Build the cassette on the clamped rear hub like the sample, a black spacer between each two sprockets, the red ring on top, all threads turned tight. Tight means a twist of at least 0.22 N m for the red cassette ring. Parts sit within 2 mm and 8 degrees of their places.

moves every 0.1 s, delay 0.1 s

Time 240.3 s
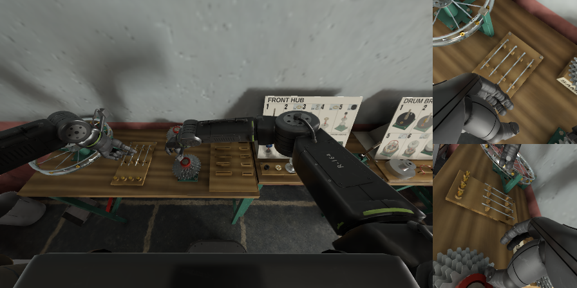C552 R459632336500600500410500543039t516521603i520573605m505572605r492534555l482532550e551569311 L419616329570571507570434472018t512476605i520446605m505445605r492466556l482468550e374553251 E500552

R515501475500485500500t496482501
R505500471500485500500t501483500e505496501
R495500471500485500500t505489500
R488500476499486500500t508495501
R481499483499486500500t508500501
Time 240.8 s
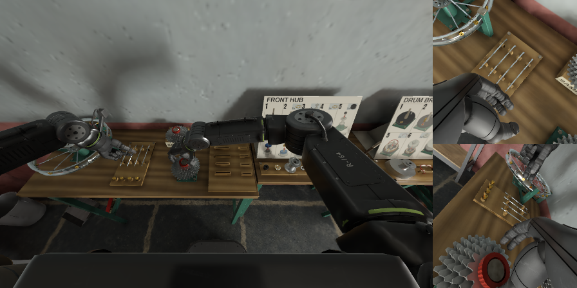C552 R462632328500600501403500522060t505500603i520573605m505572605r492534555l482532550e555568311 L418615328570571507570434472018t512476605i520446605m505445605r492466556l482468550e372553251 E500552

R479499491499486500500t508504501
R479499500500486500500t505508501
R483500509500485500500t500509501
R490500515500485500500t496510500
R499500519500485501500t491510500
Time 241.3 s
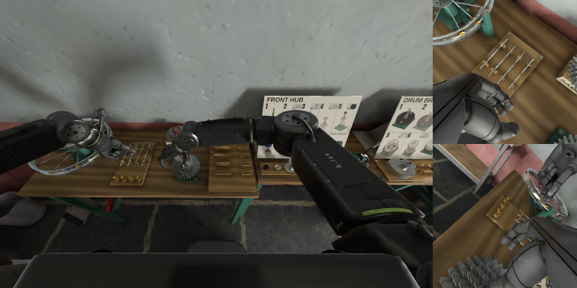C552 R455632325501600500400501502061t522499604i520573605m505572605r492534555l482532550e548569311 L418615329570571507570434472018t512476605i520446605m505445605r492466556l482468550e373553251 E500552

R510500519500485501500t487506500
R519501514500485501500t487499500
R525501506500485500500t489493500
R527501497501485500500t492487501
R526501487500485500500t498484501
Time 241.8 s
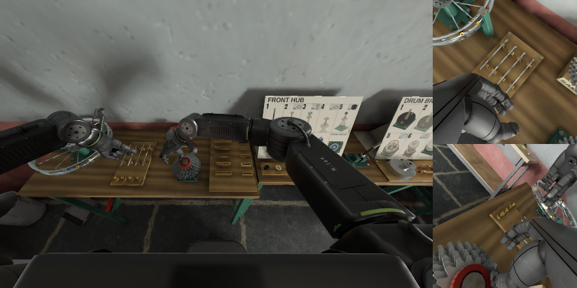C552 R457632331500600500402500481041t509519603i520573605m505572605r492534555l482532550e547573309 L419615329570571507570434472018t512476605i520446605m505445605r492466556l482468550e373553251 E500552

R520500484500488500500t503485501
R512499487t507490500
Rt509496501
Rt507499501
R501500499t506502501
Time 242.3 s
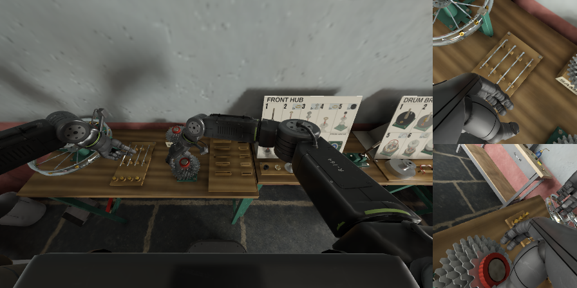C552 R463632327500600501406500467060t508500604i520573605m505572605r492534555l482532550e551574309 L419615328570571507570434472018t512476605i520446605m505445605r492466556l482468550e372553251 E500552

Rt505504500
Rt503505500
R502499497t502506500
R502499491t500506500e501497501
R500499484t500507500e503496501
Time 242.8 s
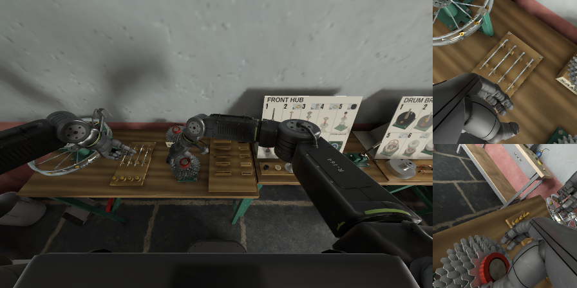C552 R464632327500600500406500467059t515501604i520573605m505572605r492534555l482532550e552574309 L419615328570571507570434472018t512476605i520446605m505445605r492466556l482468550e373553251 E500552

R495499481
R489499481t500508500
R483499487t499509500
R479499494
R479499504t496509500
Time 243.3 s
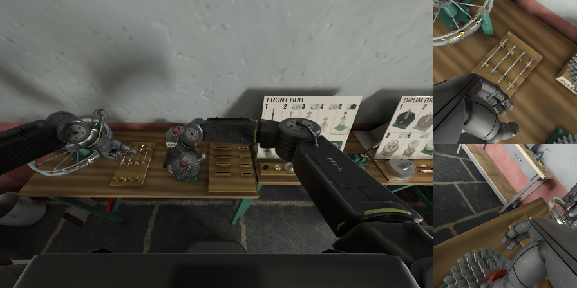C552 R461632321500600500406500467057t516503604i520573605m505572605r492534555l482532550e551574310 L418615328570571507570434472018t512476605i520446605m505445605r492466556l482468550e372553251 E500552

R482499512t494507500
R489499518t490505500e480508496
R497500522t489500500e485509496
R506500521t490495500
R514500518t492491500
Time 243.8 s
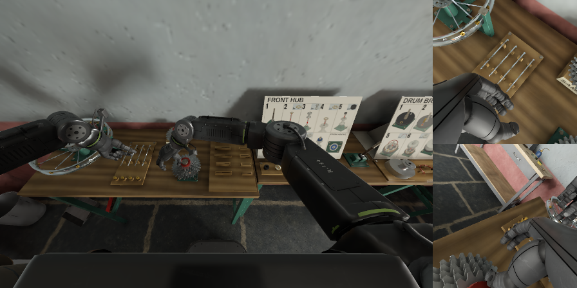C552 R455632326500600500406500467043t515517604i520573605m505572605r492534555l482532550e544576309 L419615329570571507570434472018t512476605i520446605m505445605r492466556l482468550e373553251 E500552

R520500511t494488501
R524500504t497485501
R524500496t501482501
R522500489t505485500
R521500490t509488500
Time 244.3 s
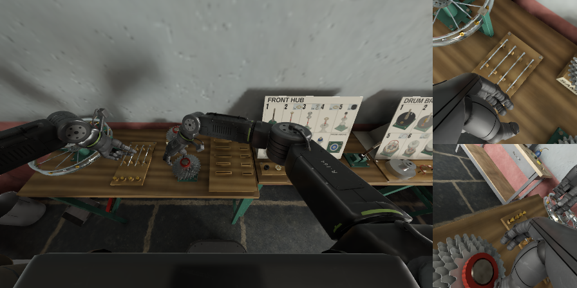C552 R461632330500600500406500467050t502510604i520573605m505572605r492534555l482532550e549576308 L419615328570571507570434472018t512476605i520446605m505445605r492466556l482468550e373553251 E500552

R518499496t509495500
R512499501t505503500
R506499501t502507500
hold
hold
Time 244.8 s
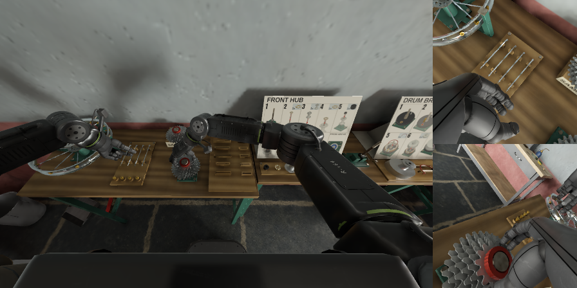C552 R467632328500600500406500467058t513502604i520573605m505572605r492534555l482532550e555577309 L419615328570571507570434472018t512476605i520446605m505445605r492466556l482468550e373553251 E500552

R502499499
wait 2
Rt500504500i500497500m500497500
Rt500506500i500495500m500495500
R500499499t500506500i500495500
Rt500505500i500495500m500495500
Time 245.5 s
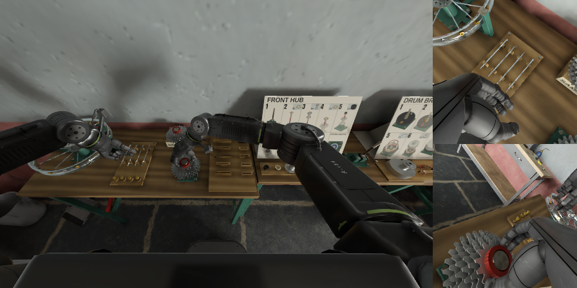C552 R467632328500600500406500467047t513509604i520569605m505569605r492534555l482532550e555577308 L419615328570571507570434472018t512476605i520446605m505445605r492466556l482468550e373553251 E500552

Rt500504500i500495500m500495500
R501499499t500504500i500495500m500495500
Rt500504500i500495500m500498500
Rt500501500i500499500
Rt501511498i499494499m500494498r500500499l500501499
Rt502522495i498489498m500489497r500500497l500500498
Rt502529491i498485496m500485495
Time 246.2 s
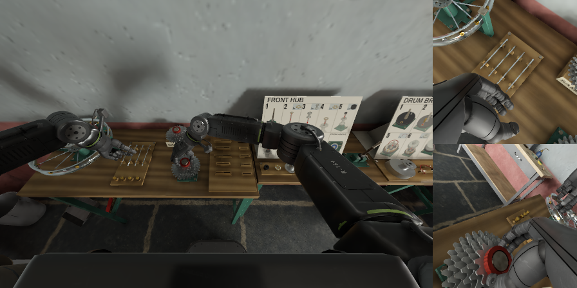C552 R467632328500600500406500467037t513515604i520564605m505565605r492534555l482533550e555577309 L419615328570571507570434472018t512476605i520446605m505445605r492466556l482468550e373553251 E500552

Rt502528492l501500498
Rt502529491i498483496m500484495r500500498l501500498
Rr500500498
Rr500500498l500500498
Rr500500498l500500498
hold
Rr500500498l500500498
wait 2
R501500499
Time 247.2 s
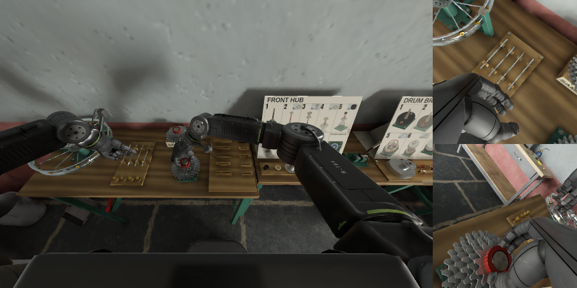C552 R467632328500600500406500467035t513516604i520563605m505563605r492533548l482533544e555577309 L419615328570571507570434472018t512476605i520446605m505445605r492466556l482468550e373553251 E500552

Rr499501499l500501499
R501500499500501500500
R501500499500509500500
R502500499500518500500
R502500499500525500500r500501499l500501500e514492502
R502500500500528501500
R501500500500529501500
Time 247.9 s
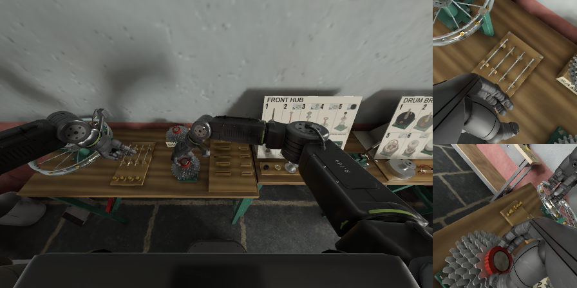C552 R467632328501600500401501486035t510516604i521563605m505564605r491535547l482534543e557576309 L419615329570571507570434472018t512476605i520446605m505445605r492466556l482468550e373553251 E500552

R501500500500529501500t507529491r500501500
R502500500500530500500
R502500500500530500500
R502500500500530500500
R502500500501530501500
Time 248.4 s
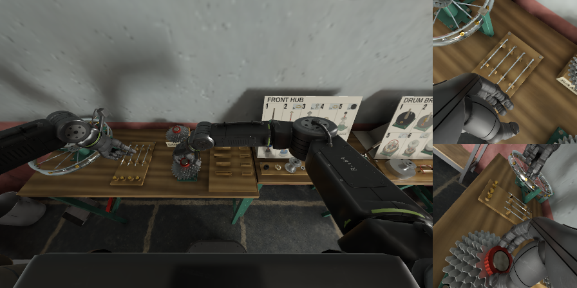C552 R467632328501600500404501527035t510516604i521563605m505564605r492536547l482535543e561573310 L419615329570571507570434472018t512476605i520446605m505445605r492466556l482468550e373553251 E500552

R502500500501530501500
R502500500501530500500t509529490
R502500499500530500500e491511497
R502500499500530500500
R501500499500530500500
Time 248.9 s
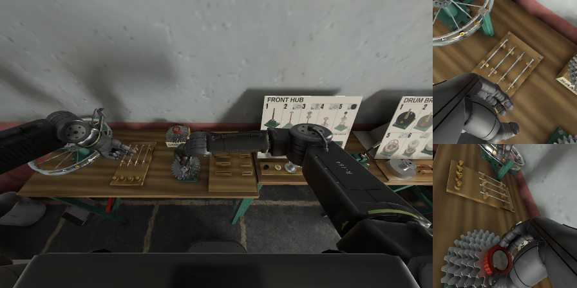C552 R467632329501600500423500564034t511517604i521563605m505563605r492536547l482535543e560577308 L419615329570571507570434472018t512476605i520446605m505445605r492466556l482468550e373553251 E500552

R501500499501530500500t509529491i497483496
R501499499501530500500e482507498
R501499498500530500500t513529491e479496502
R501500498500530500500e477490504
R500500498500528500500e475484505
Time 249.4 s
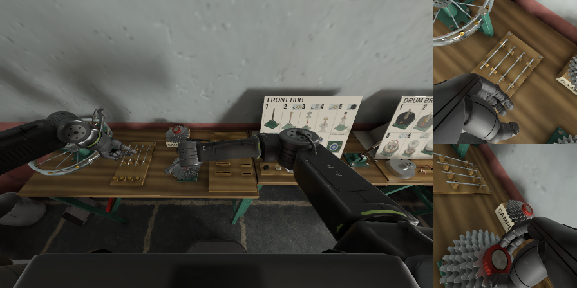C552 R467632329500600500456500590034t510516604i521563605m505563605r492536547l482535543e554580307 L419615328570571507570434472018t512476605i520446605m505445605r492466556l482468550e373553251 E500552

R500499498501521500500
Rt514530490
hold
hold
Rt516530490i496483496
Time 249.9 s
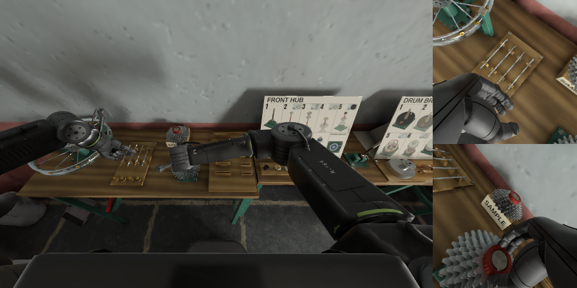C552 R467632328500600500477500597034t509516604i521563605m506563605r492536547l482535543e548577308 L419615328570571507570434472018t512476605i520446605m505445605r492466556l482468550e373553251 E500552

hold
R500500498500505500500e492488503
R500500498500513500500e481471506
R500500498500520500500t516530489e471456507
R500500499500525500500e465453504
R501500499500527500500e461459499
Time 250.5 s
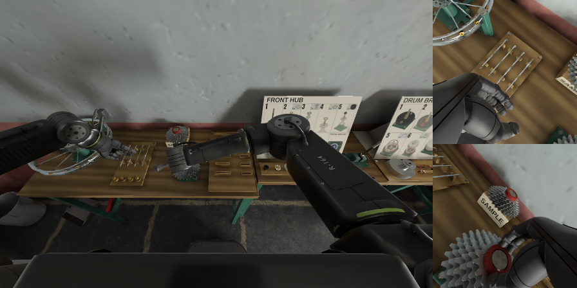C552 R467633328500600500486500599035t511516604i520563605m505563605r492536547l482535543e543569310 L418615328570571507570434472018t512476605i520446605m505445605r492466556l482468550e372553251 E500552

R502500500500528499500e461463495
R504499499500523500500t502527491m499484495e469473494
Rt493520494m499483494 Le500501501
R507499497500507500500t489513496m499483494
Rt488513496
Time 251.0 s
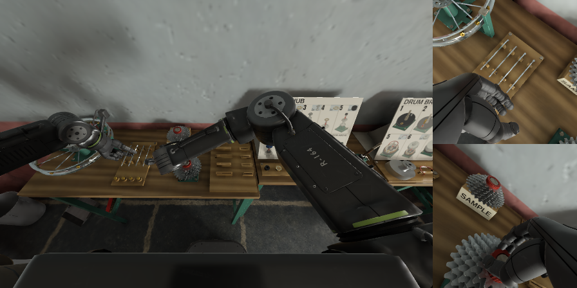C552 R467633328500600500518500598020t529528601i519559605m505563605r492536547l482535543e532556308 L419616328570571507570434473018t512476605i520446605m505445605r492466556l482468550e374553250 E500552

Rt488517495i499489497m500486496
hold
Rt493513496i499492498m500489497
Rt497504499i499497499m500496499
Rt500499500i499500500m499500500
R507500497t499498500i499501500m499500500
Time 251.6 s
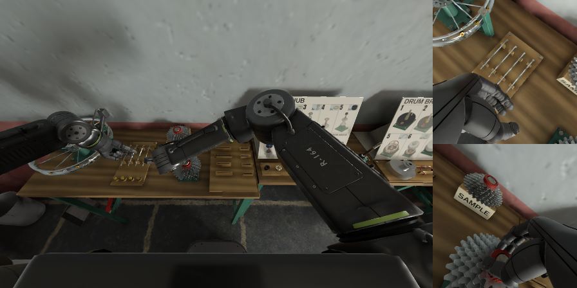C552 R467632328499600501520500598022t529527602i520559605m505564605r492536547l482535543e532555308 L420616328570571507570434472018t512476605i520446605m505445605r492466556l482468550e374553250 E500552

Rt498498500m499501499
Rt496498500i499500499m500502499
Rt495492502i499503500m500505500r500500501l500500501
Rt488483503i499509500m500511501r500498503l500499503
Rt486480503i500511500m501508501r500499505
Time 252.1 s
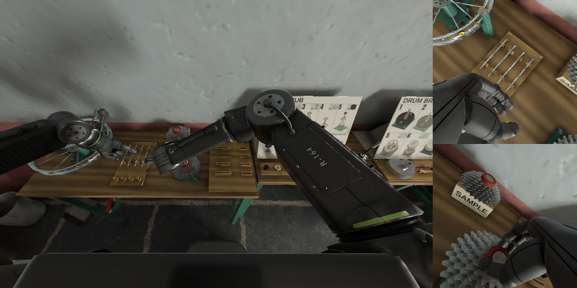C552 R467632328500600500521500598031t532521601i520565605m505566605r492536547l482535543e531555309 L419615328570571507570434472018t512476605i520446605m505445605r492466556l482468550e373553251 E500552

Rt482485501i500506500m501504500r500499503l501498503
Rt489496501r500500502l501499503
Rt495502500m500499500r500500502l501499502
Rm500499500
Rt500502500r500500502l500500502
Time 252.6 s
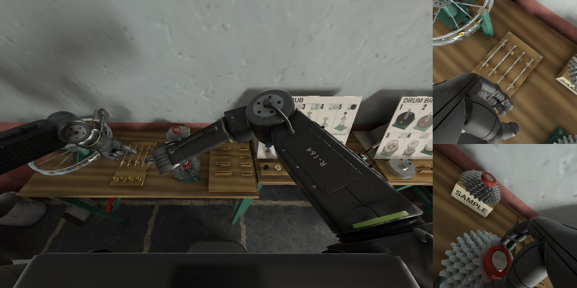C552 R467633328500600500521500598057t513504605i519573605m505573605r492534552l482533548e531555309 L419616329570571507570434472018t512476605i520446605m505445605r492466556l482468550e373553251 E500552

R501497499r500500502
R502490499e498491500
R503482498500498500500e502483501 Le500501501
R510474495500492500500r500500501e515479504
R519469491500484500500e535483508
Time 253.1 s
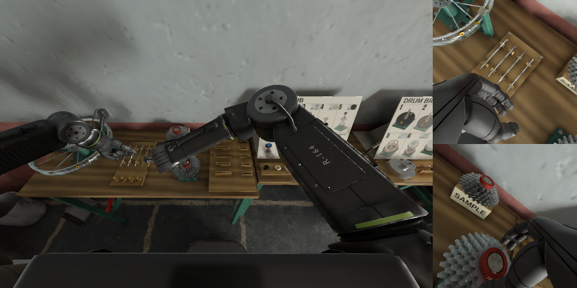C552 R467629328500600500519500598054t513506605i519573605m505573605r492534555l482533550e531552309 L419616328570571507570434472018t512476605i520446605m505445605r492466556l482468550e373553251 E500552

R529473488500477500500e549486509
R537480485500472500500
R539488484500470500500
R539491483500469499500
R537492483499469499500
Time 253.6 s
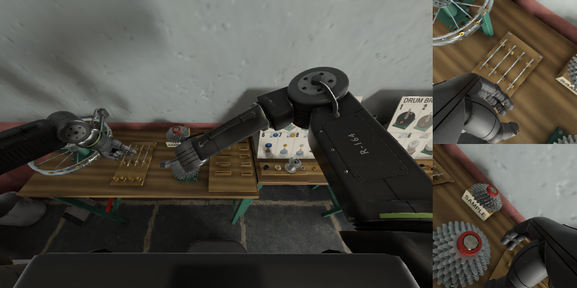C552 R480620323500600501484499599054t513506605i519573605m505573605r492534556l482533550e549545312 L419615328570571507570434472018t512476605i520446605m505445605r492466556l482468550e373554251 E500552

R537492483499469499500
R539492483499469500500e557482487
R542492482499470500500
R542492482499473500500
R539492482500477500500
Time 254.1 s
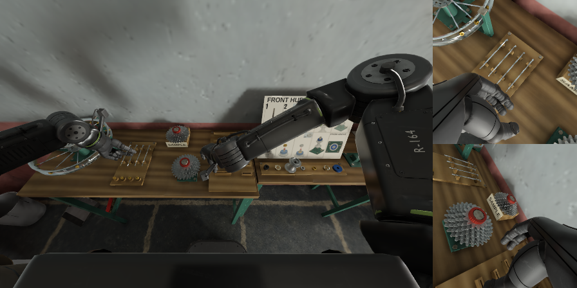C552 R496617317500600501443500582054t513506605i519573605m505573605r492534556l482533550e573538308 L419615328570571507570434472018t512476605i520446605m505445605r492466556l482468550e373554251 E500552

R527494487500485500500
R515497493
hold
hold
hold
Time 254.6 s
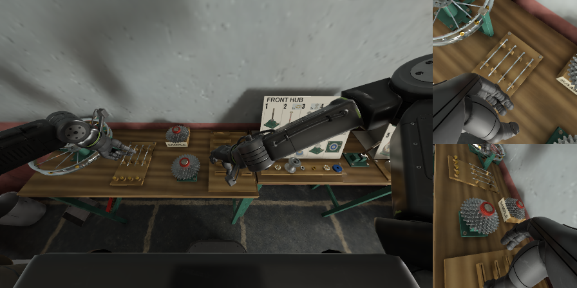C552 R504615313500600501430500571054t513506605i519573605m505573605r492534556l482533550e587535303 L418615329570571507570434472018t512476605i520446605m505445605r492466556l482468550e372554251 E500552

hold
hold
hold
R502500499
hold
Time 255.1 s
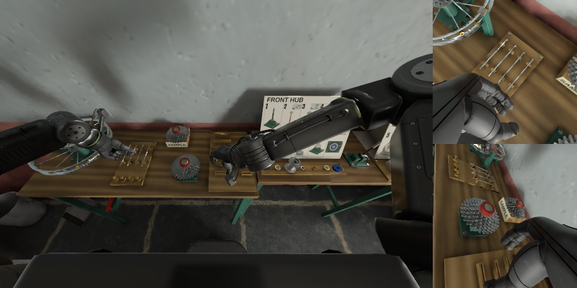C552 R504615313500600500430500571054t513506605i519573605m505573605r492534556l482533550e587535303 L418615329570571507570434472018t512476605i520446605m505445605r492466556l482468550e372554251 E500552

hold
hold
hold
hold
hold
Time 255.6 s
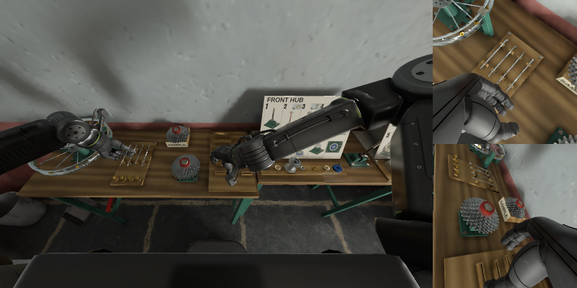C552 R504615313500600500430500571054t513506605i519573605m505573605r492534556l482533550e587535302 L418615329570571507570434472018t512476605i520446605m505445605r492466556l482468550e372554251 E500552

done
